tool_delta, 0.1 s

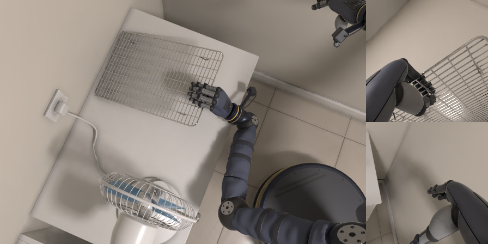R 383 891 455, 0 100 0, -38 0 92, 96, tips 15 -12 123, 21 106 124, 4 106 125, -13 107 122, -28 104 102. L 34 1080 341, -91 7 41, 6 100 -3, 0, tips 15 -32 123, 21 -46 124, 4 -47 124, -13 -47 121, -27 -50 110. Camera 1207, 0 98 21, 100 0 0

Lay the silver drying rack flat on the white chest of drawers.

R500500500 L501484489509500500500t504472488i497518490m500505497r501503499l501502499
